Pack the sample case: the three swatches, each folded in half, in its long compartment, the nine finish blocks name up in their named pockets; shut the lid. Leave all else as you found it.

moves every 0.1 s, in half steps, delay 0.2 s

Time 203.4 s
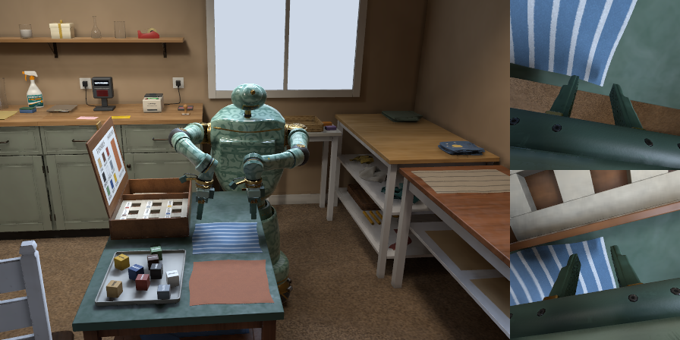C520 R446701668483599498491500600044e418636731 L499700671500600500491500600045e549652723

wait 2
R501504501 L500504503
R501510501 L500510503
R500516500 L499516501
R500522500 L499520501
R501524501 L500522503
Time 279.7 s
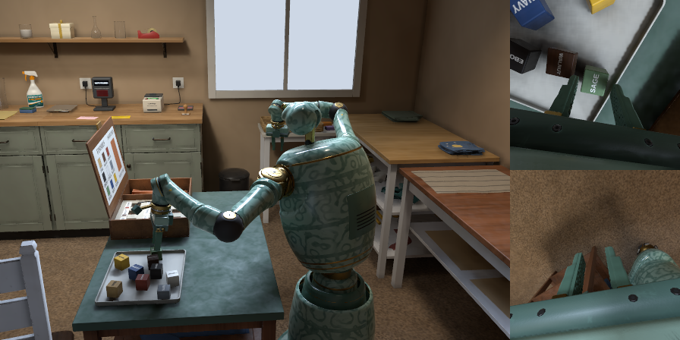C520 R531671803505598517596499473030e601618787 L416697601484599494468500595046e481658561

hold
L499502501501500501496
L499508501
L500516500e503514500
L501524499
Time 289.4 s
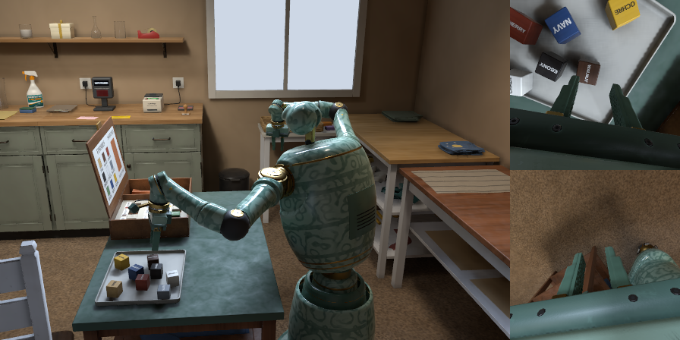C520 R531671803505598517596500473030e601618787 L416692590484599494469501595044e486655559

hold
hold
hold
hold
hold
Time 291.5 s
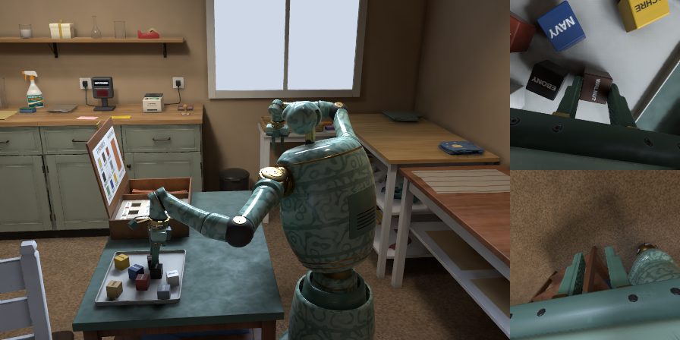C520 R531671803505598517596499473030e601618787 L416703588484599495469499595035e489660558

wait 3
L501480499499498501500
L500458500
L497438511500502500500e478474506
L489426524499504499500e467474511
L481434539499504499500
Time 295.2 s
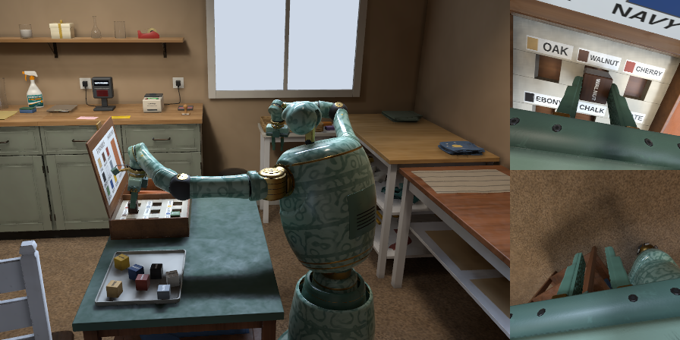C520 R531671803505598517596499473030e601618787 L379690671482598498489500599035e438649621

L501508499
L501508499
L501508499
L501510499
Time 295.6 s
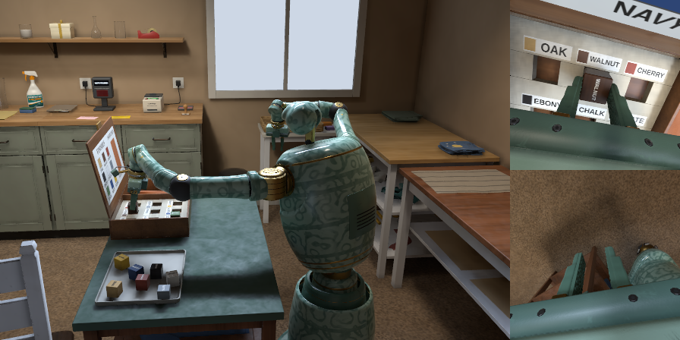C520 R531671803505598517596499473030e601618787 L379692671482598498489500599035e438650621

L501510499
L501508499
L501508499
L500508500
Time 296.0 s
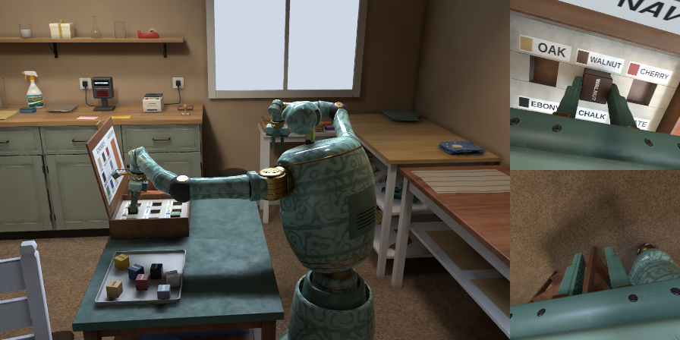C520 R531671803505598517596499473030e601618787 L379694671482598498490500599035e438651620

L500508500
L501498499
hold
hold
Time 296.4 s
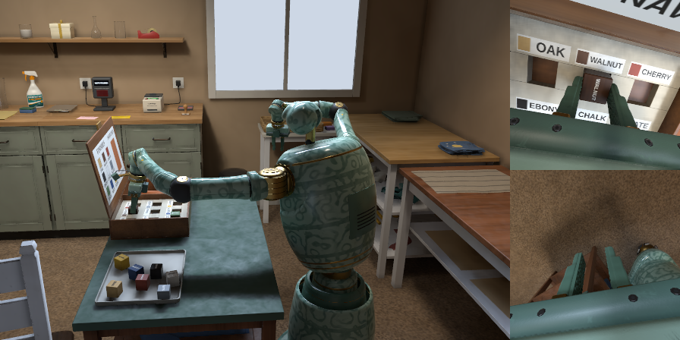C520 R531671803505598517596500473030e601618787 L379695671482598498490500599035e438651620

hold
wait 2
L500498500500500500510
L500498500500500500509
hold
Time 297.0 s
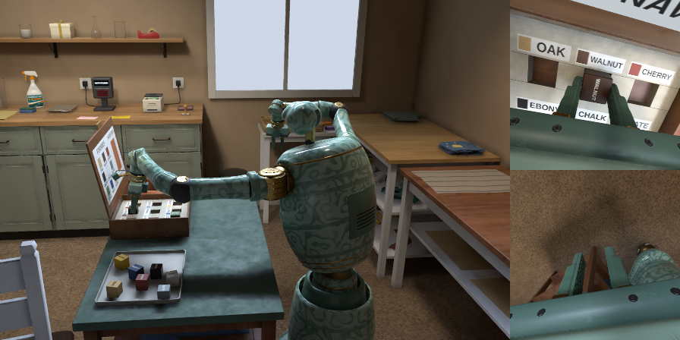C520 R531671803505598517596499473030e601618787 L379695671482598498490500599035e438651620

hold
L501492499
L501472499
L505454490
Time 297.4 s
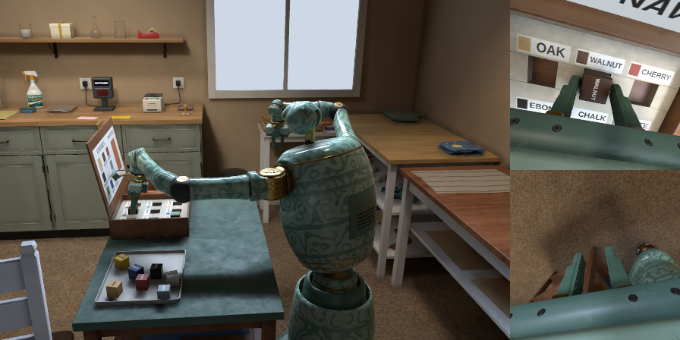C520 R531671803505598517596499473030e601618787 L379694671482598498490500599044e438651620

L513448469
L522454447
L529470433500502500500
L532486428
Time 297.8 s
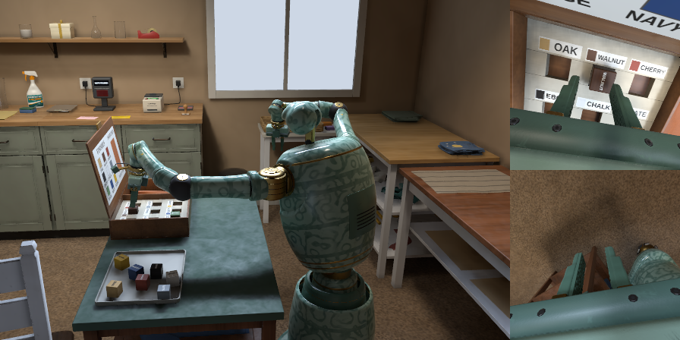C520 R531671803505598517596499473030e601618787 L381685667482598498490500599044e439648618

L534494424500502497500
L535494422500502497500
L535496420
L537498418499502499500
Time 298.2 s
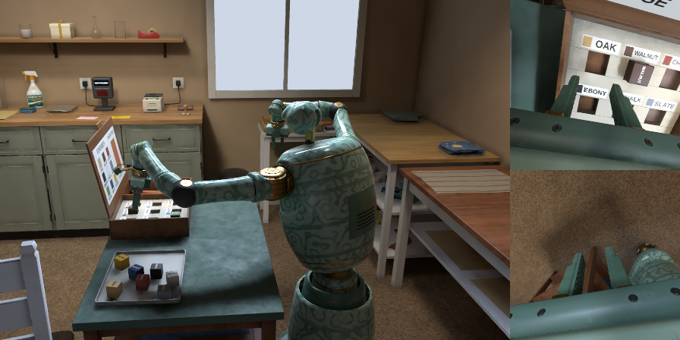C520 R531671803505598517596499473030e601618787 L389682649482598499491500600044e445648597

L537498418
L535498420499502499500
L537500421
L537502421501502499500
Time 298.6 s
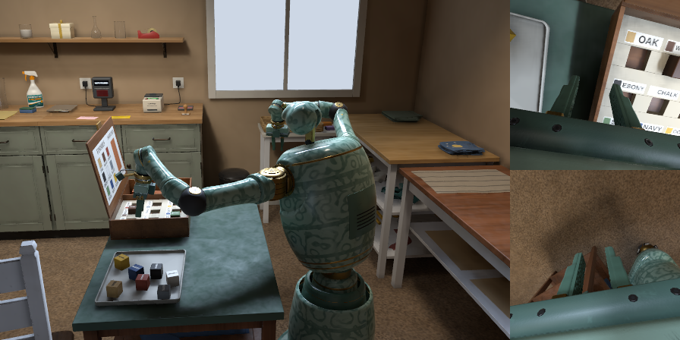C520 R531671803505598517596499473030e601618787 L396682632482598498493500600044e455648582

L535502420501502499500
L535504420499502499500e555508450
L537506421499502499500e555510456
L535508422
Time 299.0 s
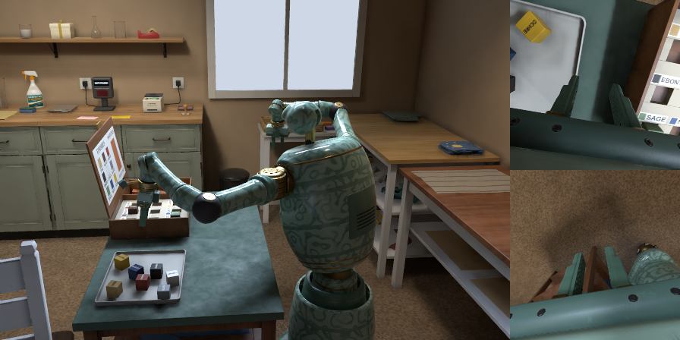C520 R531671803505598517596499473030e601618787 L404682614482598499494500600044e467648570

L535508420500504500500
L534510421
L534510424499502499500
L535512425e556516476
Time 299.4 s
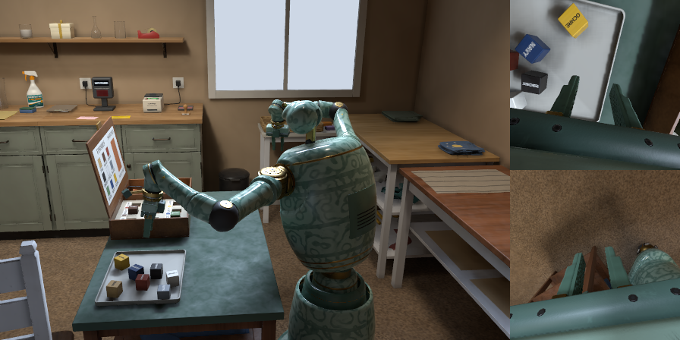C520 R531671803505598517596499473030e601617787 L411684597482598499496500600044e481650561

L535516425501502499500e555524480
L530522429e550526484
L527528438e547524487
L522532450499502499500e536524492
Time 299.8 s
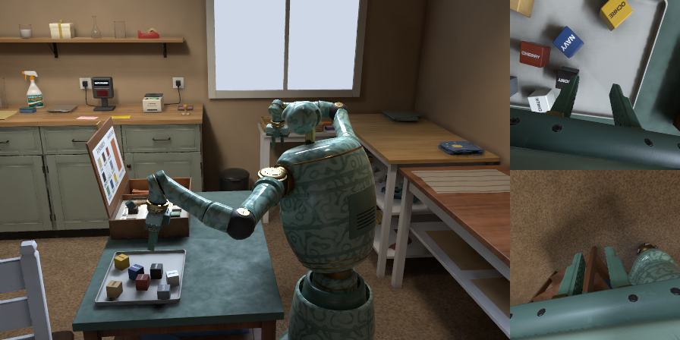C520 R531671803505598517596499473030e601618787 L417687583482598500498499600044e490653557

L514532468e526522496
L508526485e513518499
L503512494e507506499
Le500500500
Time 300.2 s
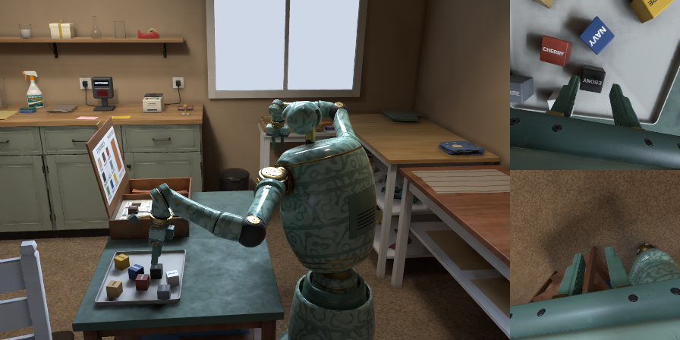C520 R531671803505598517596499473030e601618787 L421694574483599500499500600044e498658555

L501498499
hold
L500502500499498501500
L500512500499496501500
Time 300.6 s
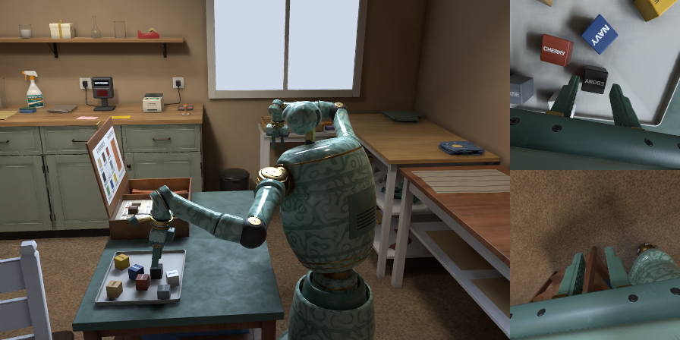C520 R531671803505598517596499473030e601618787 L421695573483599500499500600044e499659555

L500522500501494501500
L501530499
L501528499
L500522500
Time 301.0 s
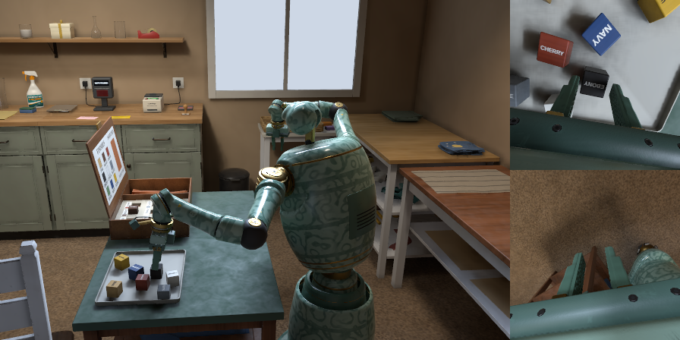C520 R531671803505598517596499473030e601618787 L421700573482598499496500600044e500661555

L500512500e501512501
L501504499e497510503
hold
hold
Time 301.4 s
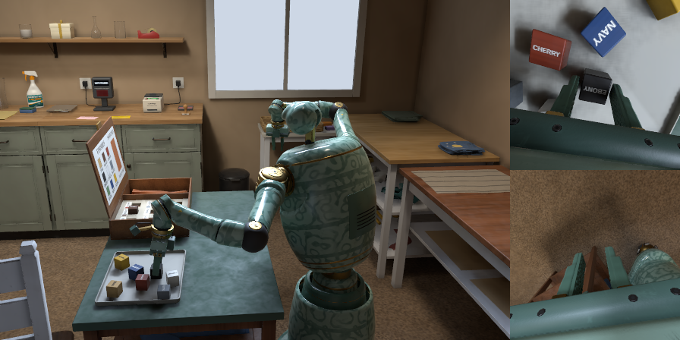C520 R531671803505598517596499473030e601618787 L421703573482598499496500600044e500663555

hold
L501500499500500500482
hold
hold
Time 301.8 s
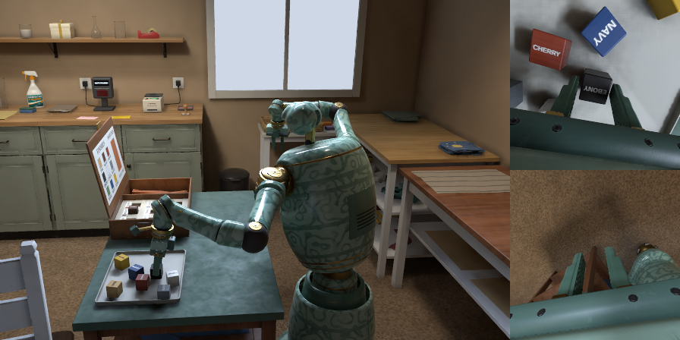C520 R531671803505598517596499473030e601618787 L421703573482598499496500600036e500664555

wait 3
L500480500
L499458501
L498438510499502499500e483468499
L496430522e479462500
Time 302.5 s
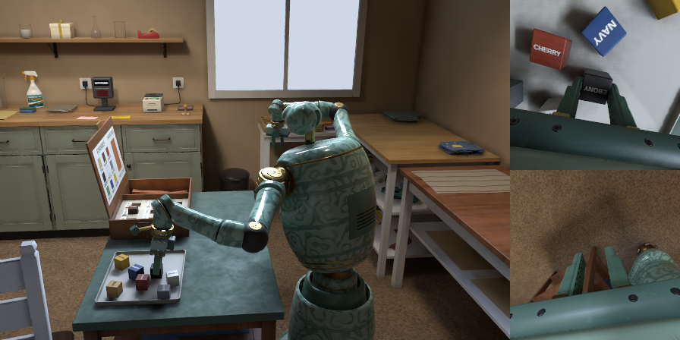C520 R531671803505598517596499473030e601618787 L421702573482598499496500600035e500663555

L493438536500498500500e471462504
L488454549
L484466560
L484474566
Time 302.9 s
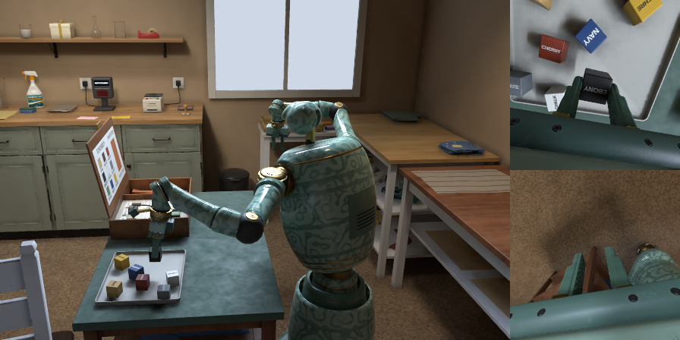C520 R531671803505598517596499473030e601618787 L420687579482598499495500600035e494653556

L484478571500498500500e455478516
L483482577e451484520
L482484581e445488526
L482486584e443488530
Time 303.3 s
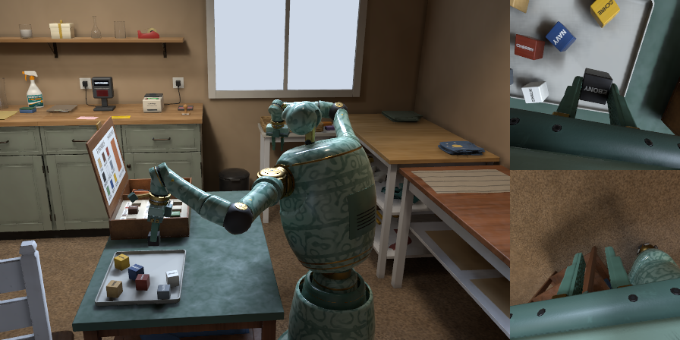C520 R531671803505598517596499473030e601618787 L416681594483598498494501600035e484648560

L480488583501498501500e440492535
L480490585e439498539
L480494583e440500544
L482498581500498500500
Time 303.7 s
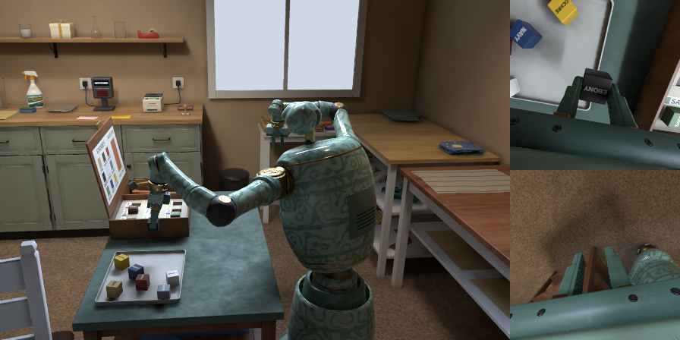C520 R531671803505598517596499473030e601618787 L412679613483598498493501600035e470646567

L482498584
L480498588501498501500
L480500585
L480502583501498501500
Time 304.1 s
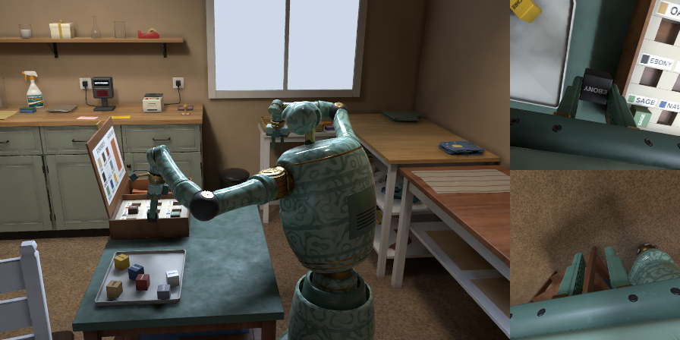C520 R531671803505598517596499473030e601618787 L408678629483599498492501600035e460647576

L484502571
L489504559500498500500
L494522544
L494542529e492508515
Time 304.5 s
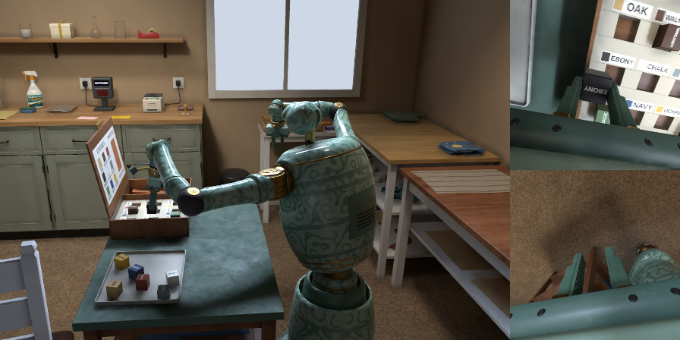C520 R531671803505598517596499473030e601618787 L404679647483599498491500600035e449649590

L496546517e500504500
L498538510
L500520503
L500506500
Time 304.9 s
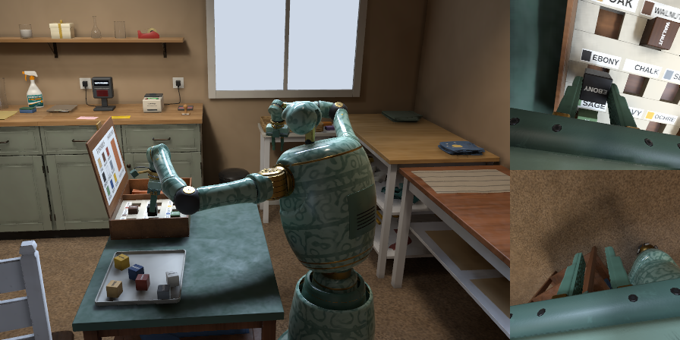C520 R531671803505598517596499473030e601618787 L403688655483599498490501600035e447651594

L501498499
hold
hold
L501502499
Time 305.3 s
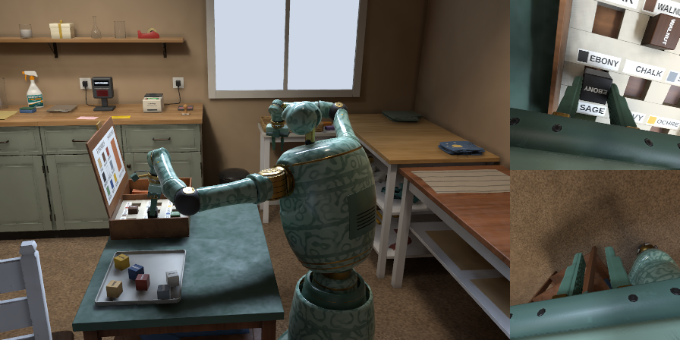C520 R531671803505598517596499473030e601618787 L402689655483599498490500600035e447651594

L500504497
L500506497
L501508499
L501510499
L500508500
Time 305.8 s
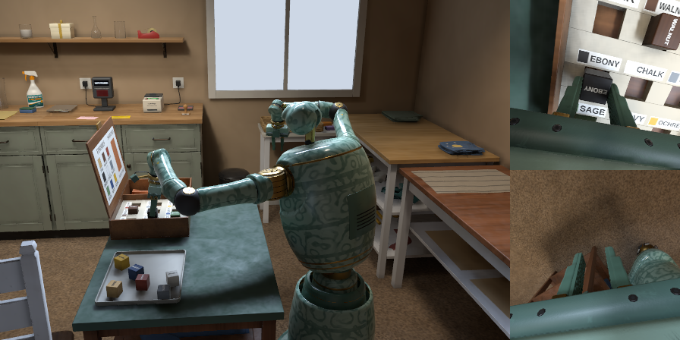C520 R531671803505598517596499473030e601618787 L402691655483599498490500600035e447652594

L500508500
L501508499
L501508499
L501508499
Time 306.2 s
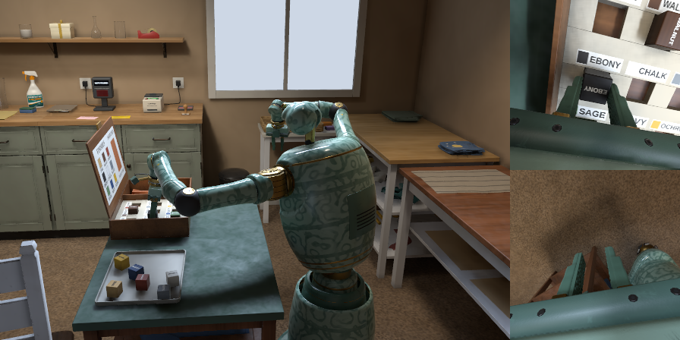C520 R531671803505598517596499473030e601618787 L402693655483599498490500600035e447652594

L500508500
L500508500
L501498499
hold
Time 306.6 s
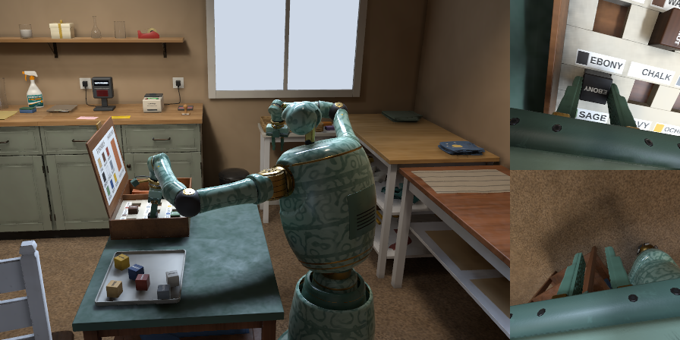C520 R531671803505598517596499473030e601618787 L402695655483599498490500600035e447652593

hold
hold
hold
hold
L500498500500500500510
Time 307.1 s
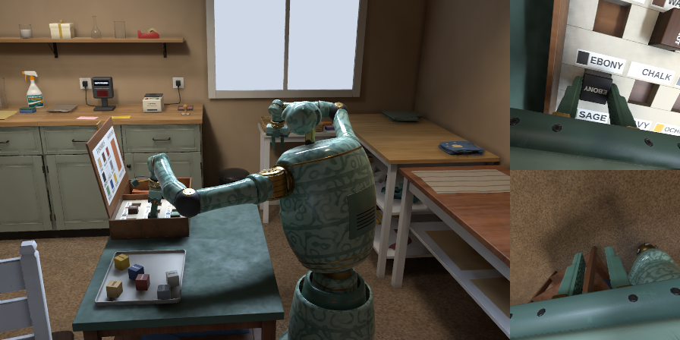C520 R531671803505598517596499473030e601618787 L402695655483599498490500600035e447652593

L500498500499500501509
hold
hold
L501498499
L501482499
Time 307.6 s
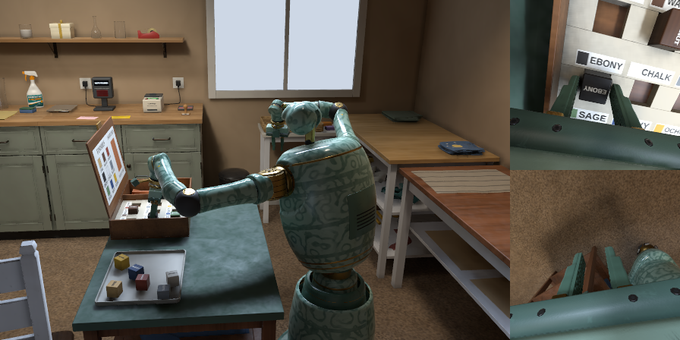C520 R531671803505598517596499473030e601618787 L402694655483598497490501600044e447652594

L501462499501500501500
L502448485
L503444465500502500500
L503458444500510500500
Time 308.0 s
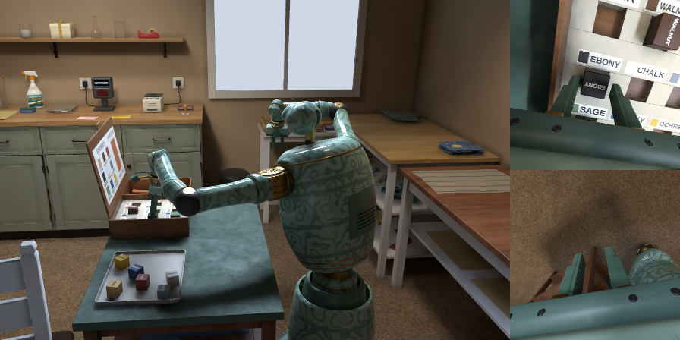C520 R531671803505598517596499473030e601618787 L403689654482598498490500600044e447652594

L502480428500520500500
L504492418501524499500
L504494415501522499500
L504498412499520499500
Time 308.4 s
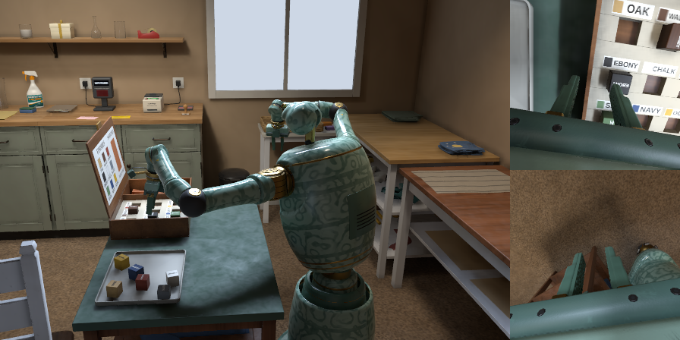C520 R531671803505598517596499473030e601618787 L403682639482598501503500600044e454648583

L504500415499518499500
L504502418500518500500
L504502418500516500500
L504504415500516500500e544502465
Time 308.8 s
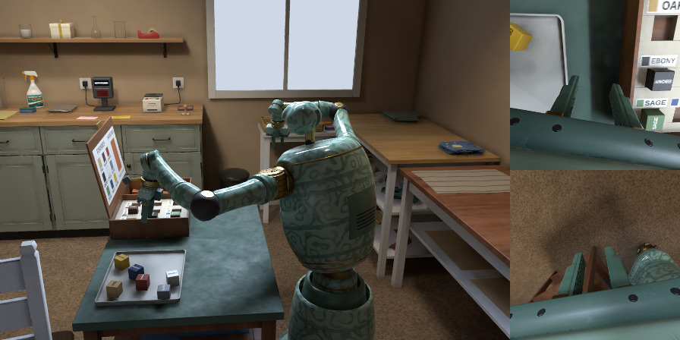C520 R531671803505598517596499473030e601618787 L403682623483598503516500599044e463646574

L504506415500518500500
L504508415500518500500
L504510418499518499500
L504510421499516501500
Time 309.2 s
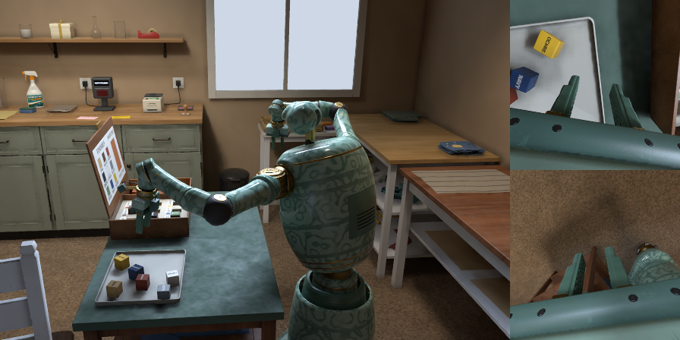C520 R531671803505598517596499473030e601618787 L404684602483598506530499595044e475646564

L504510421499516501500
L504514421500516500500e522516488
L504518424500516500500e520518490
L503526432500514500500e515518492
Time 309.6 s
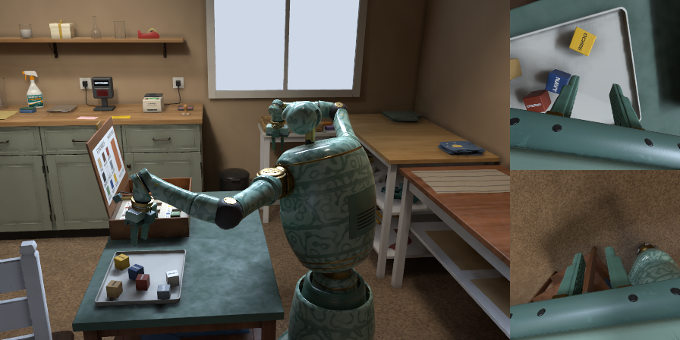C520 R531671803505598517596500473030e601618787 L405686585484598508542500591044e482648561

L504532442500510500500
L503534459497506500500
L501528477
L500516492
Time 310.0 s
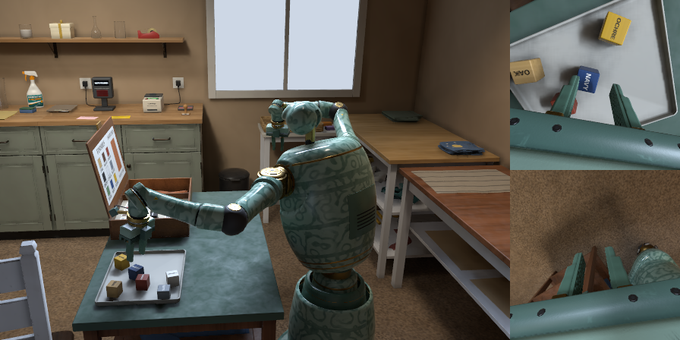C520 R531671803505598517596499473030e601618787 L405693572485598509550500587044e485651559

L502504496
hold
hold
L500510500500502500500
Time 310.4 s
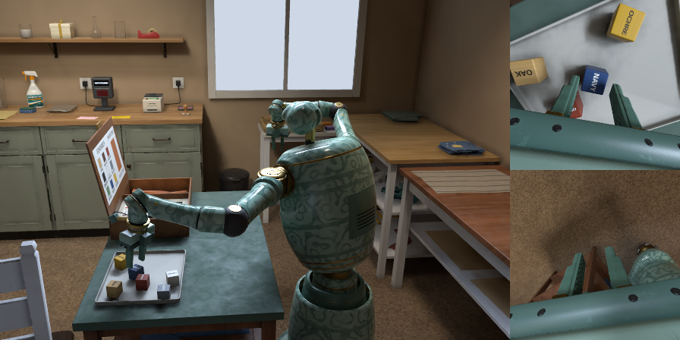C520 R531671803505598517596499473030e601618787 L405695571485598508550500587044e485652559

L500522500
L500528500503502500500
L500528500
L501524499500500500500
L503516500
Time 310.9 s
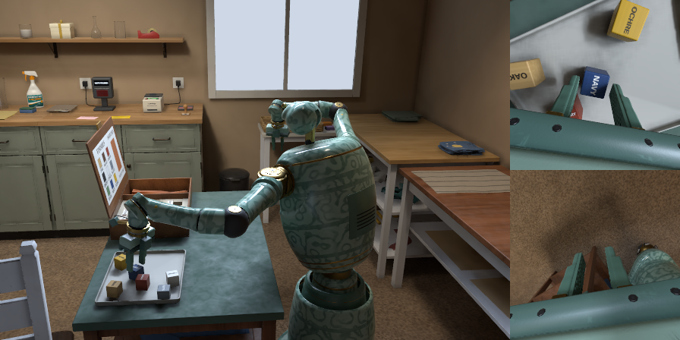C520 R531671803505598517596499473030e601618787 L405700571485598510551499586044e485653559

L501508501e503510500
hold
hold
L501498499
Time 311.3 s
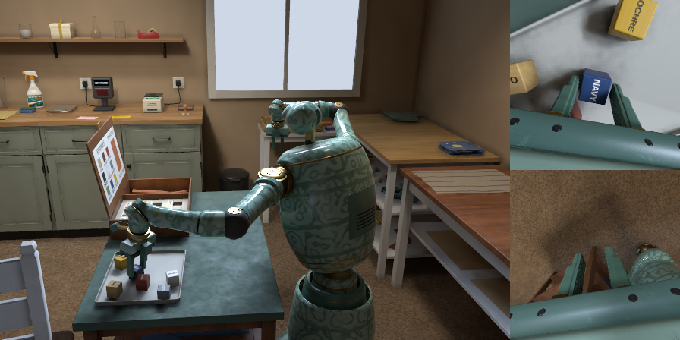C520 R531671803505598517596499473030e601618787 L405703571485598509551500586044e485655559

L501498499500500500482
hold
hold
hold
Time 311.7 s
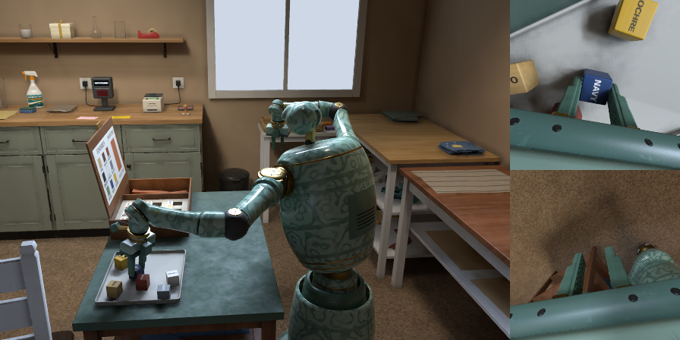C520 R531671803505598517596499473030e601618787 L405703571485598509551500586035e486655559

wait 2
L501480499
L500458500
L501436510499496501500
L505428523499492501500e496478501
L508438539500488500500e494480503
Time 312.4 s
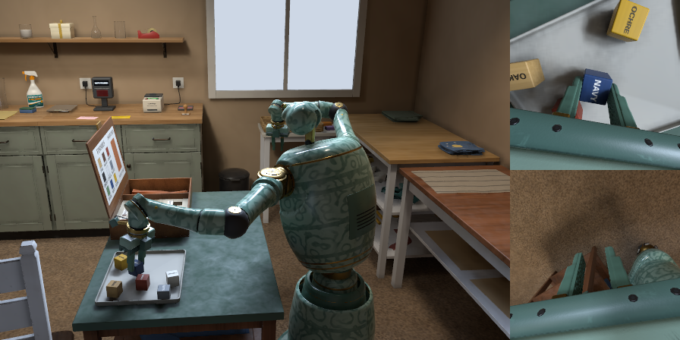C520 R531671803505598517596499473030e601618787 L405695572484598509550500587035e485652559

L509454551501486499500e490482504
L510466561500486497500
L509474567500484500500
L512478576500484500500
